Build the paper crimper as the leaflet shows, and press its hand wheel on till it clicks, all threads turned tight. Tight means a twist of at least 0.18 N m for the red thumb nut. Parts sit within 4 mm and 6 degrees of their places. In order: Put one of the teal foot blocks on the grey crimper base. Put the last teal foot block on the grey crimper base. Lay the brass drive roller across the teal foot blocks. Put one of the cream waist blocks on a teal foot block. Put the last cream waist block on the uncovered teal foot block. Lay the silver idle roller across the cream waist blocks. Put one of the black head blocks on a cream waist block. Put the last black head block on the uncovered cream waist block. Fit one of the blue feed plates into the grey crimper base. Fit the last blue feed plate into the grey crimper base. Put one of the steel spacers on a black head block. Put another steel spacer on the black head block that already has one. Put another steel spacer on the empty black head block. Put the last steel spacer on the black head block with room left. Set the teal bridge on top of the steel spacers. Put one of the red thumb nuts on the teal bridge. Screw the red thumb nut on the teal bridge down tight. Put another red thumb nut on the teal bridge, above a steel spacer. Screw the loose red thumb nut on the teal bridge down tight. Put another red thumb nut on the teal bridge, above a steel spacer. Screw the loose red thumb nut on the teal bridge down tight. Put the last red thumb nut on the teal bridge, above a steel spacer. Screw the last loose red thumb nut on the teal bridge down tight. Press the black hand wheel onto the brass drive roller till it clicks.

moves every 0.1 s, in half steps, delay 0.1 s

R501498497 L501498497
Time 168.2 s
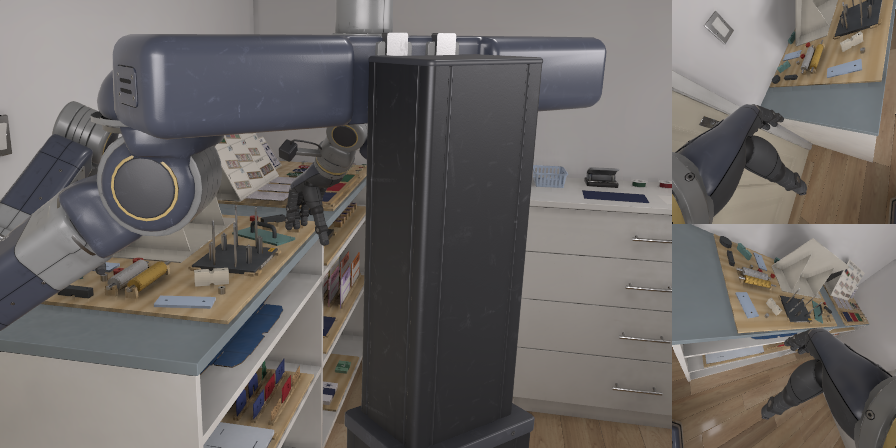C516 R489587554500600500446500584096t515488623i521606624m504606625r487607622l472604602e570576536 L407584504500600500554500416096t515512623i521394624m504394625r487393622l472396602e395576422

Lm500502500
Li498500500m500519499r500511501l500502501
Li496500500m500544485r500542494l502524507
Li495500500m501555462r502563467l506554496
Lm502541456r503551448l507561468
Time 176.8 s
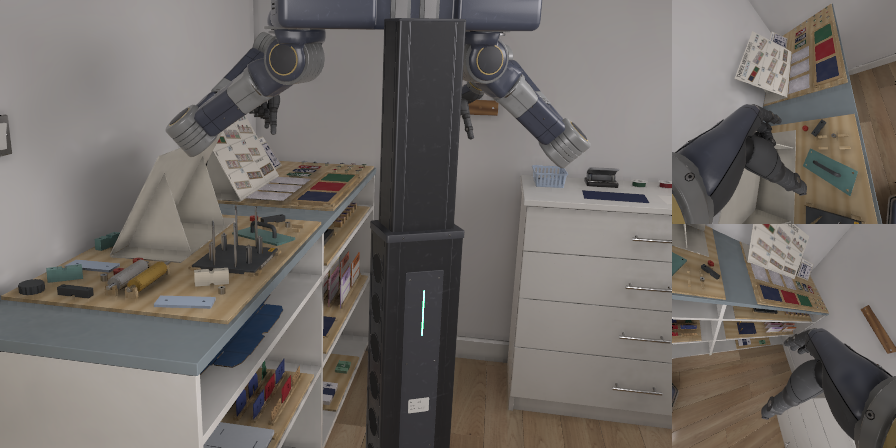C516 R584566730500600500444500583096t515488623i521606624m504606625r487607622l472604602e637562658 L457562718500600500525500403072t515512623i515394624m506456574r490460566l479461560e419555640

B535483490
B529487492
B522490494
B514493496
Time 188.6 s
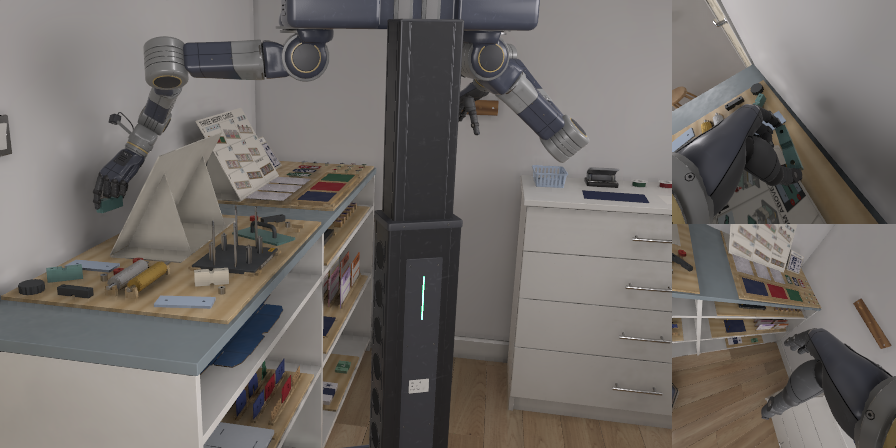C516 R591566746500600500446500584096t515488623i521606624m504606625r487607622l472604602e642562675 L356605679474594523542490590047t515495625i515411626m506457565r490459558l479460552e409517631

L570410550502506499500e500446508
L574410557501506497500i502528497m500499499r500499499l500499499e501450516
L576410556499506498500t502473498e501452525
L576410556500506500500i502527498r500498499e502454535
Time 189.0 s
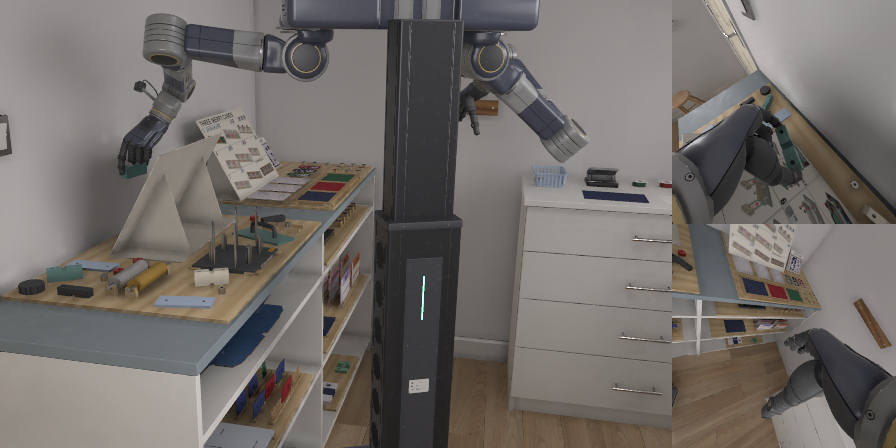C516 R591566746500600500446500584096t515488623i521606624m504606625r487607622l472604602e642562675 L373582691475594524546489588048t515496624i515411626m506455563r490458557l478458551e410505631

L577410558500506500500e504452541
L577410558499506498500t501474498i502526498e502474539
L577410558499508498500e498498540
L576414556499508498500t501471497i502529497e496510547
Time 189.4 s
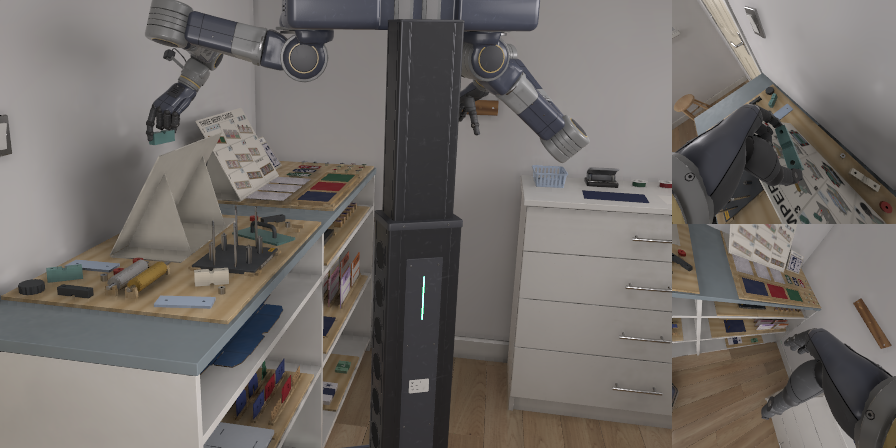C516 R591566746500600500446500584096t515488623i521606624m504606625r487607622l472604602e642562675 L389562703476594525550490586048t515496624i515411626m506455563r490457556l478458551e410496638

L579434551502516499500e497516551
L583460545502526499500e497520543
L589498537499542498500e499508532
L592536528499558498500t501472498i502528498e502502518
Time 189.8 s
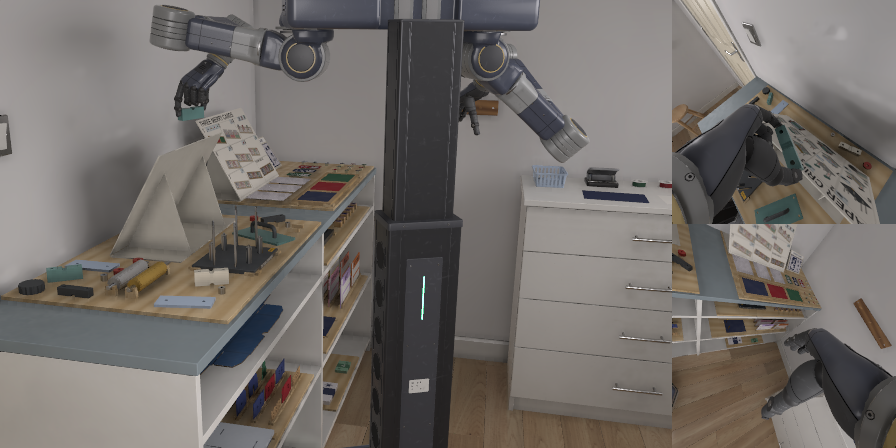C516 R591566746500600500446500584096t515488623i521606624m504606625r487607622l472604602e642562675 L406550714480594529563490577048t515496624i515411626m506455563r490457556l478458551e410499647

L595558523500566500500e496528514
L596566520502570499500e493544513
L596568520501572497500t502470497i503531497e496538514
L596570520499572498500t502468496i503533496e501528523
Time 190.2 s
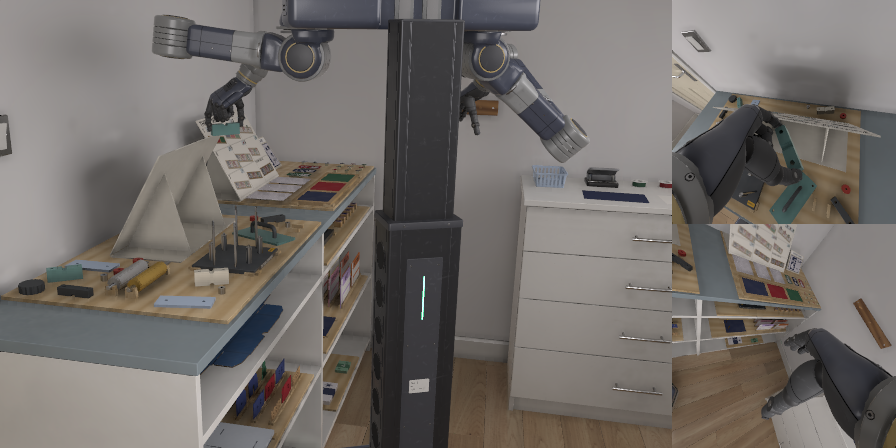C516 R592566746500600500446500584096t515488623i521606624m504606625r487607622l472604602e642562675 L428563720497594535593490536048t515496625i514411626m506455563r490457556l478458551e409504651

L597570522500572500500t502467496e500528527
L597568522500572500500e501528529
L591564522500564500500e503526537
L581558519502552499500e507530544
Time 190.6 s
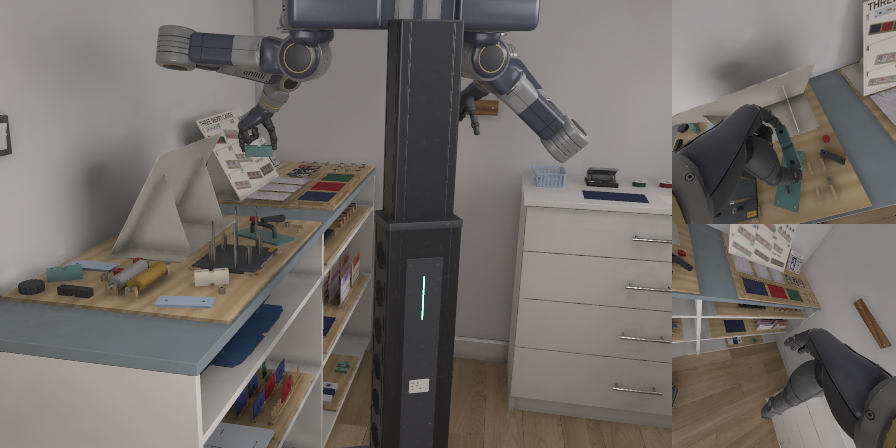C516 R592566746500600500446500584096t515488623i521606624m504606625r487607622l472604602e642562675 L450579725515594531598490483048t515495625i515411626m506455563r490457556l478458551e410510657

L560542513501534497500t502469496i503532496
L538526507499516498500
L518512503500506500500t501470497i502531497
Lt501472497i501529497
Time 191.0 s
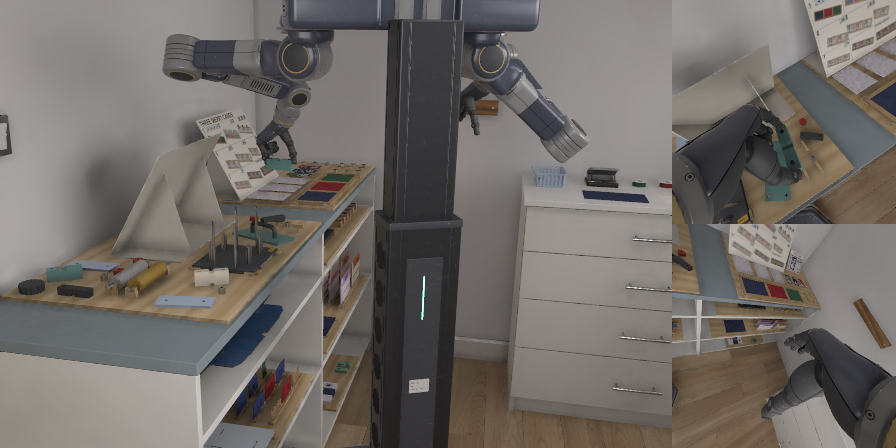C516 R592566746500600500446500584096t515488623i521606624m504606625r487607622l472604602e642562676 L462587728522594527592489462048t515495624i516411626m506455563r490457556l478458551e411516665

Lt501473498i501528497
Lt502474498i502527498
Li502526498
Li502527498
Lt502472497i502528497
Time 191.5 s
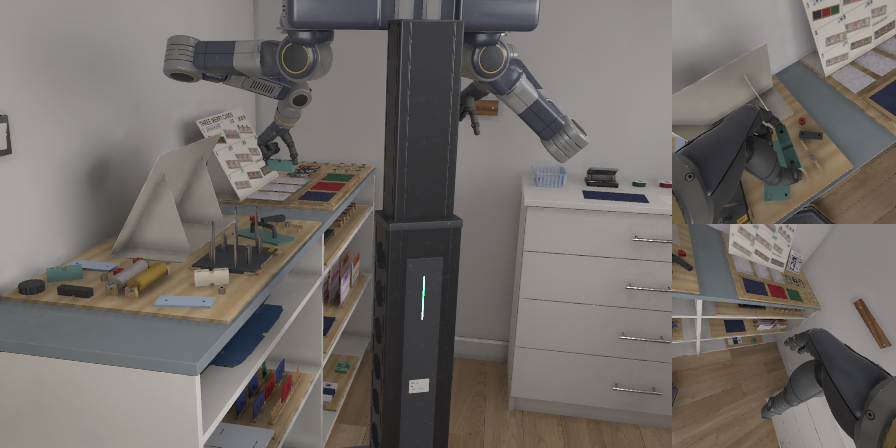C516 R592566746500600500446500584096t515488623i521606624m504606625r487607622l472604602e642562676 L462587728522594527592489462048t515496624i515411626m506455563r490457556l478458551e412516666

hold
L499500498
Lt502473498i502527498
Lt502475498i502525498
Li501524498
Lt502476498 B500500501
Lt501477499i501523499 B499500507
B498500518
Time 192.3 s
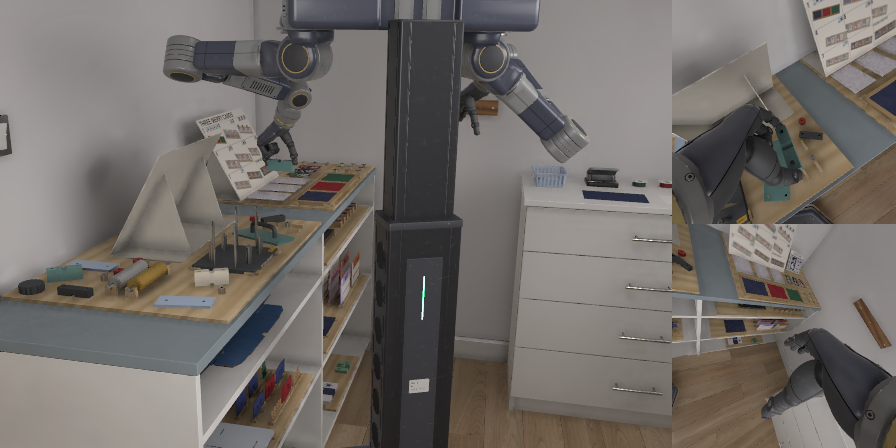C516 R591566746500600500446500584096t515488623i521606624m504606625r487607622l472604602e642562676 L462588728522594527592489462048t515496624i515411625m506455563r490457556l478458551e412516666

L499498496 B497501529
Lt501475498i502525498 B495501539
Lt501471497i502529497 B494501548
Lt502470497i502530497 B493501557
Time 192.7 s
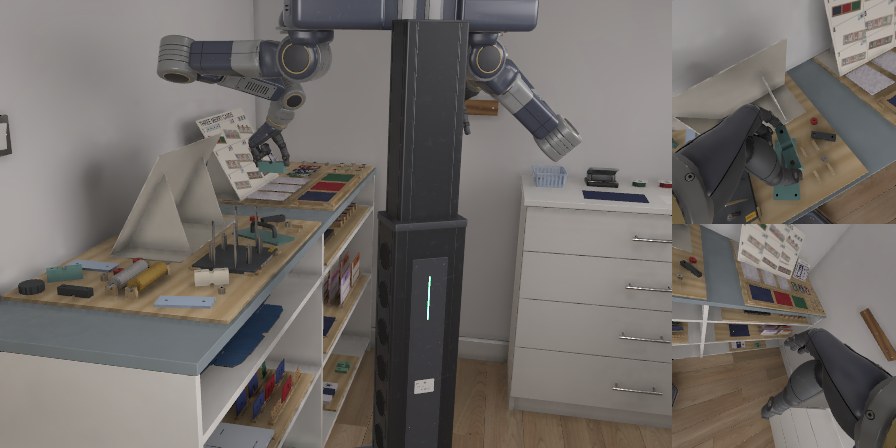C516 R582566749500600500440500580096t515488623i521606624m504606625r487607622l472604602e639562682 L455588720520594528595489469048t515496624i515411626m506455563r490457556l478458551e410516654

Lt502471497i502529497 B493502564
Lt502472498i502528498 B492502570
Lt502473498i502527498 B491501574
B491501577
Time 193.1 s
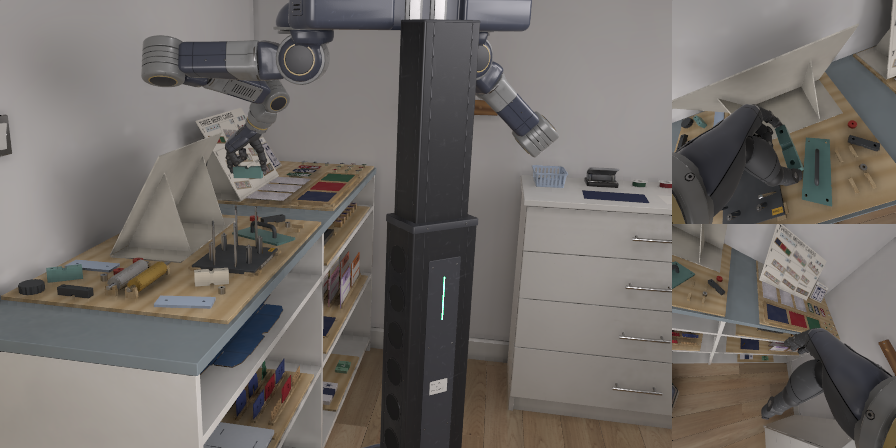C516 R563566751500600500427500569096t515488623i521606624m504606625r487607622l472604602e628562697 L442588702515594531598489485048t515496624i515411626m506455563r490457556l478458551e409516625

B491502578
B491502577
Li502528497 B491501575
B492501571
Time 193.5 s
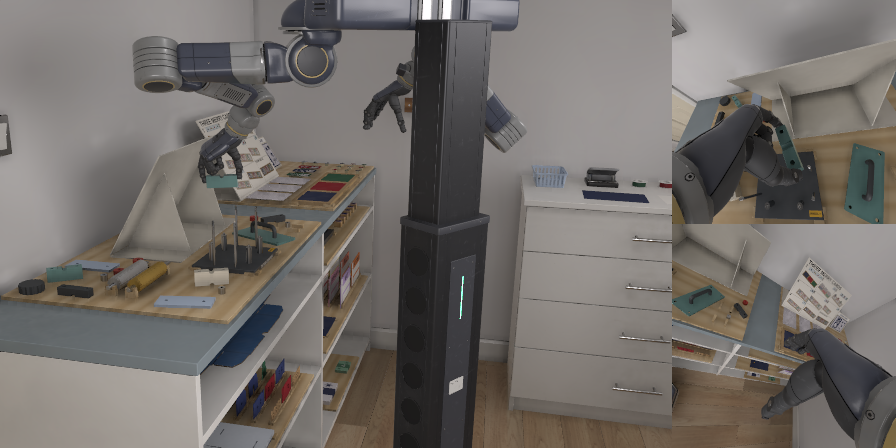C516 R532566749500600500412500547096t515488623i521606624m504606625r487607622l472604602e611562713 L429588669506594534599489512048t515496624i515411626m506455563r490457556l478458551e415516591

B492502566
Li501527498 B493502559
B494501551
Lt501474498i501525498 B495501542
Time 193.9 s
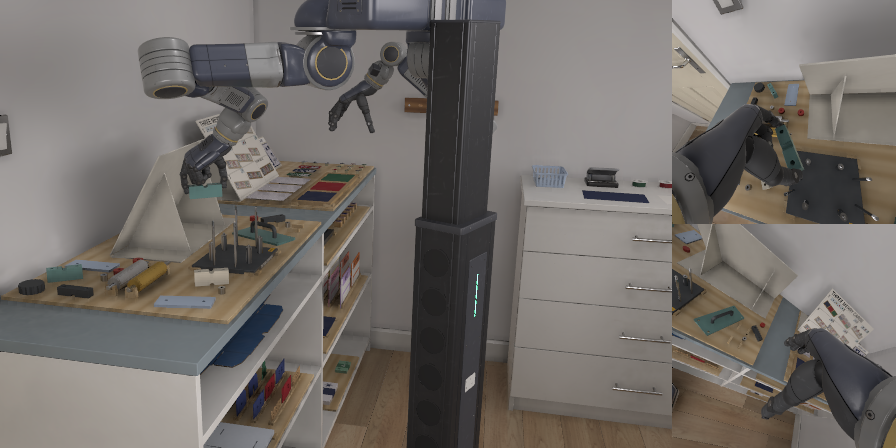C516 R510566742500600500404500528096t515488623i521606624m504606625r487607622l472604602e594562722 L424588643499594535594489531048t515496624i515411626m506455563r490457556l478458551e427516563

Li502526498 B496501532
B498500521
B499500510
hold
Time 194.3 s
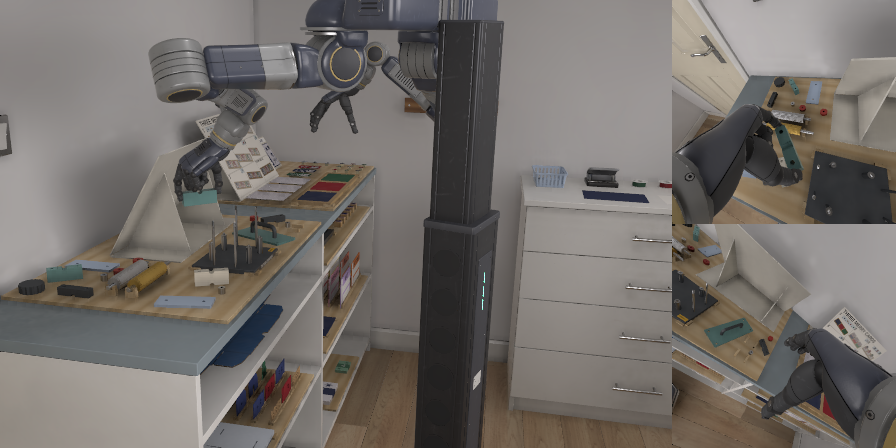C516 R499566736500600500402500518096t515488623i521606624m504606625r487607622l472604602e585562726 L424588629495594535591489541048t515496624i514411625m506455563r490457556l478458551e435516550

hold
hold
hold
L508500512500506500500
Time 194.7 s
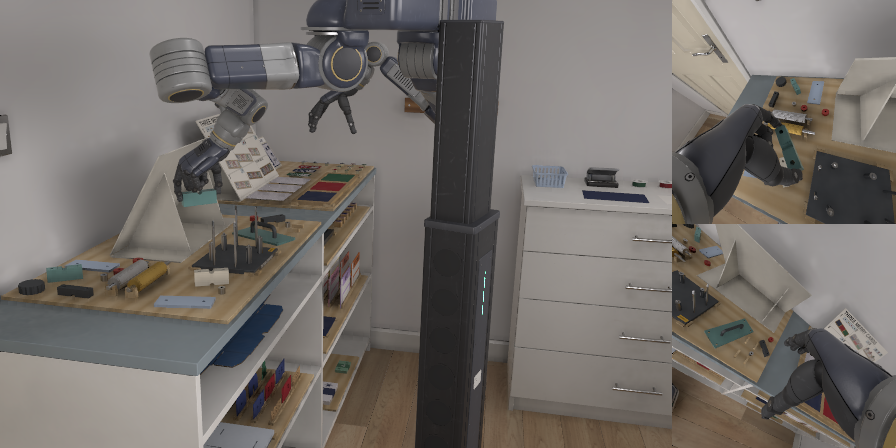C516 R498566736500600500402500518096t515488623i521606624m504606625r487607622l472604602e585562726 L424588629495594534590489541048t515496624i514411625m506455563r490457556l478458551e436516550

L514504531500512500500
L525510561500524500500e474510552
L534514590500536500500e468514573
L543518610500542500500e467520588
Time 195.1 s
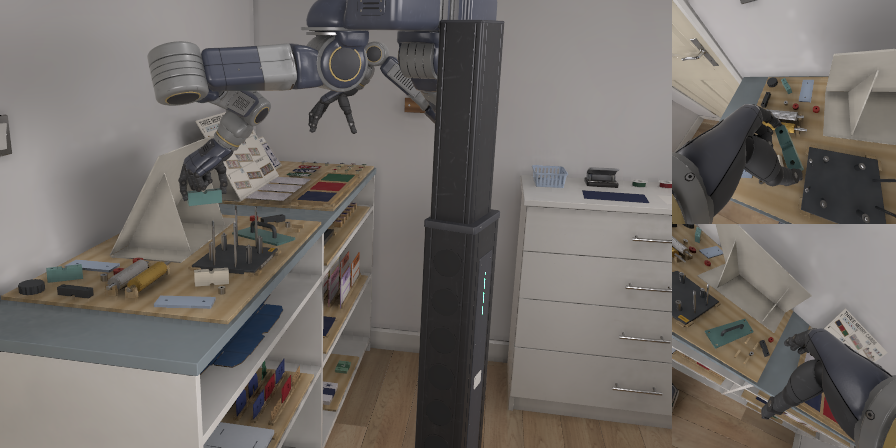C516 R499566736500600500402500518096t515488623i521606624m504606625r487607622l472604602e585562726 L427589636499594535594489532048t515496624i514411625m506455563r490457556l478458551e432518556

L547518617501546502500e472518599
L546522615501546502500e480516596
L544524608502544499500e489516587
L535524587502536499500e497516570
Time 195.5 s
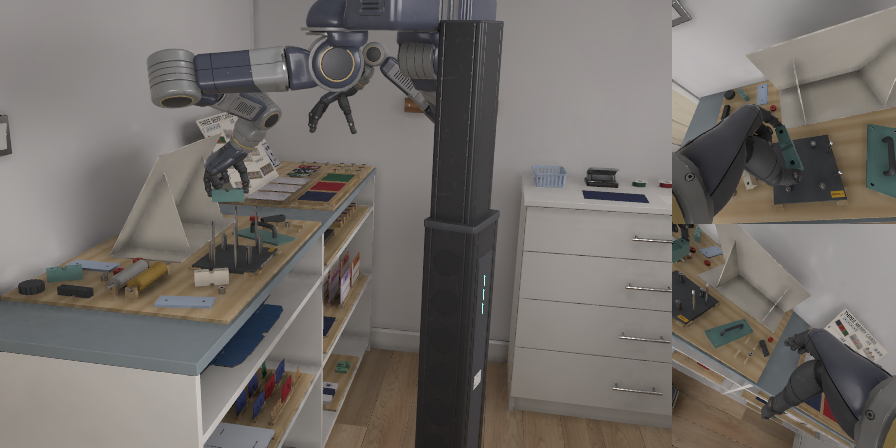C516 R499566737500600500402500518096t515488623i521606624m504606625r487607622l472604602e585562726 L437594661510594533599490499048t515496624i514411625m506455563r490457556l478458551e426522577

L526524563502528499500e501516552
L518516536502518499500e501508531
L509508516501508502500e501506516
L504502505
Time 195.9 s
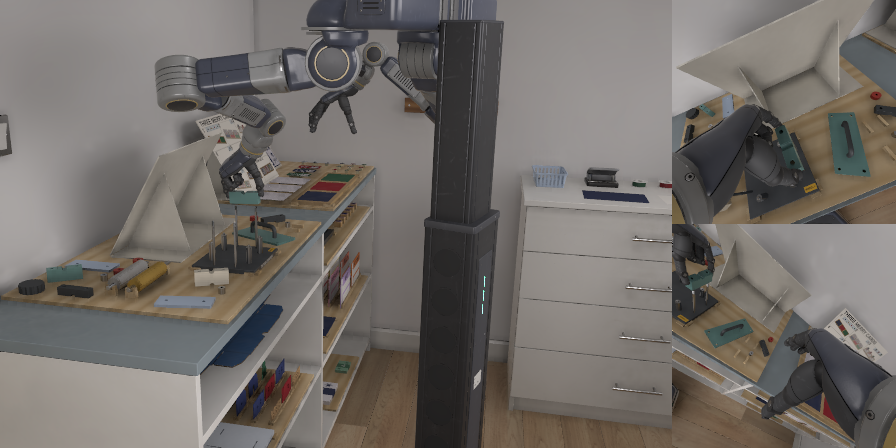C516 R499566737500600500402500518096t515488623i521606624m504606625r487607622l472604602e585562726 L443599677518594530597489477048t515496624i514411625m506455563r490457556l478458551e426525589

L500500500502500499500
hold
hold
hold
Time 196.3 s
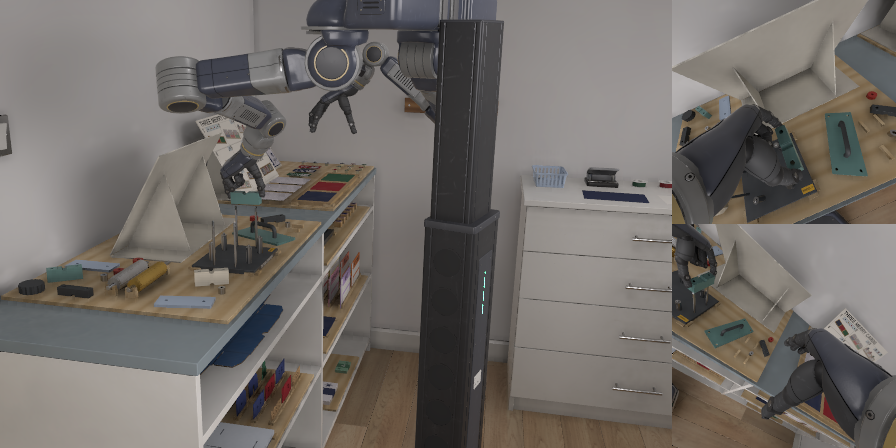C516 R499566736500600500402500518096t515488623i521606624m504606625r487607622l472604602e585562726 L444599678518594530597490476048t515496624i514411625m506455563r490457556l478458551e426525589

Lt500474498i503526498
L503498495
hold
hold
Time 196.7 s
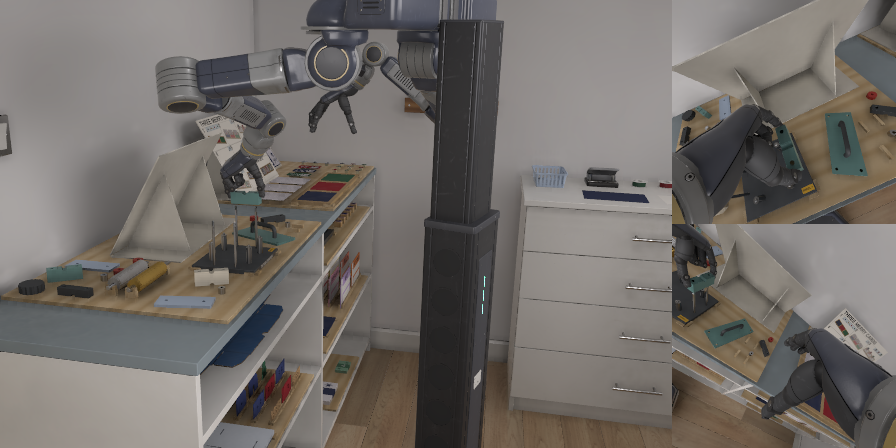C516 R499566737500600500402500518096t515488623i521606624m504606625r487607622l472604602e585562726 L444599677518594530597490476048t514496624i516411626m506455563r490457556l478458551e426525589

hold
L499500498499498503500
L499502498495496506500
L501504497494494506500t503474498
L501504497
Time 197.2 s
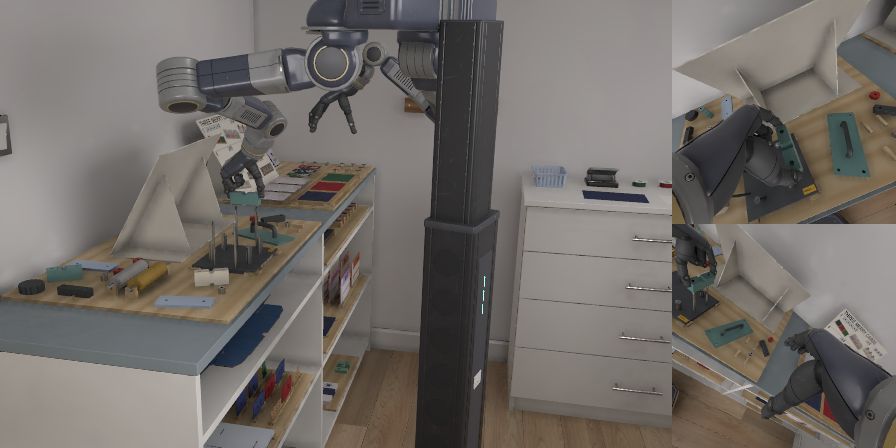C516 R499566736500600500402500518096t515488623i521606624m504606625r487607622l472604602e585562726 L443599677515594529597491478048t513496624i516411626m506455563r490457556l478458551e426526591

L501504497
L501506497
L501508497
L501510497
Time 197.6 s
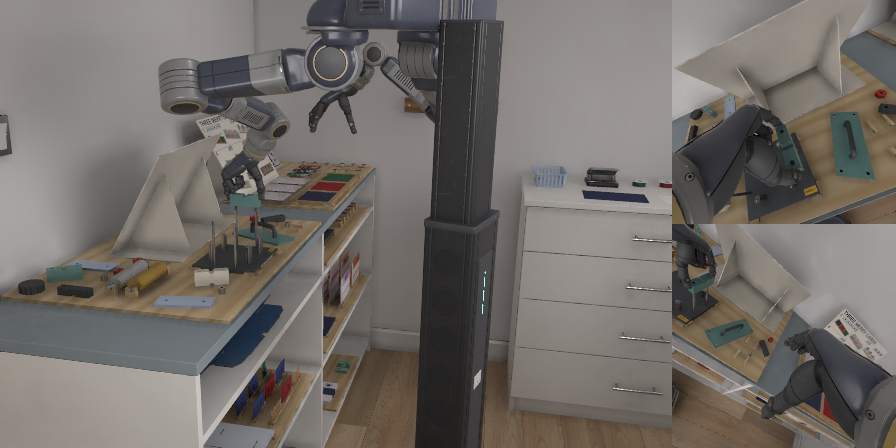C516 R499566737500600500402500518096t515488623i521606624m504606625r487607622l472604602e585562726 L443601677513595528598492480048t514496624i516411626m506455563r490457556l478458551e427527593

L501510497
L501510497
L501510497t503474498i500526498e499498503
L501510496
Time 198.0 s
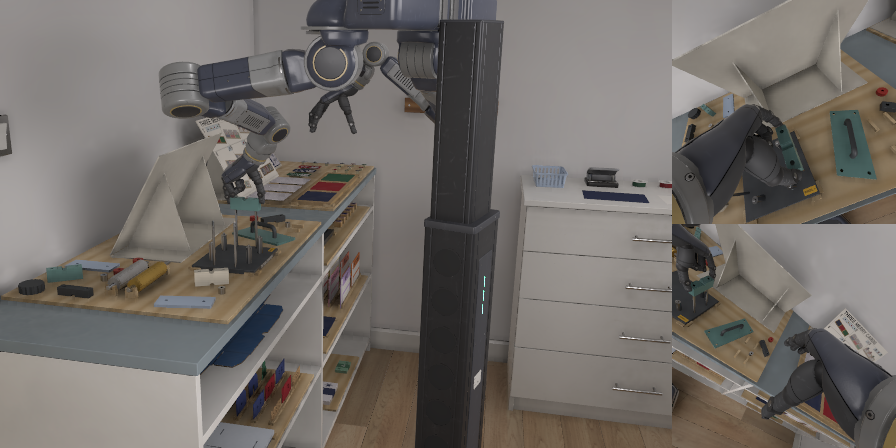C516 R499566736500600500402500518096t515488623i521606624m504606625r487607622l472604602e585562726 L443603677514595528598492480048t514496624i516411626m506455563r490457556l478458551e427528593

L501506497
hold
hold
hold
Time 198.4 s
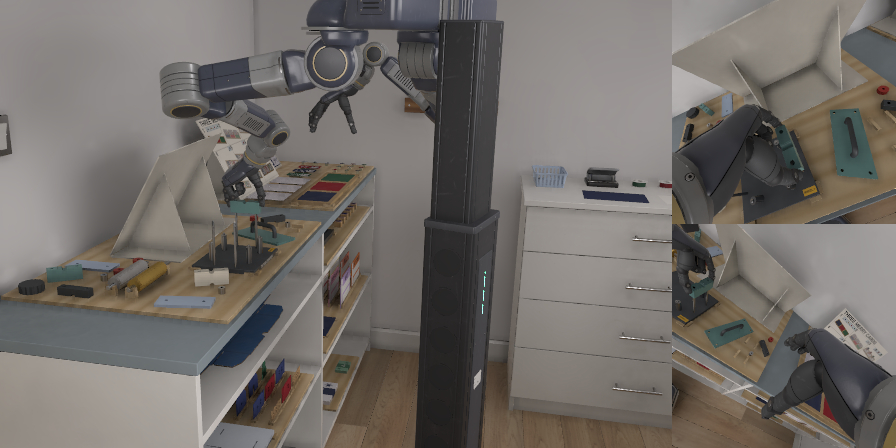C516 R499566737500600500402500518096t515488623i521606624m504606625r487607622l472604602e585562726 L443605677513595528598492480048t515496624i515411625m506455563r490457556l478458551e427528593

L501512496
L501528497
L499548498
L501562496e509532508
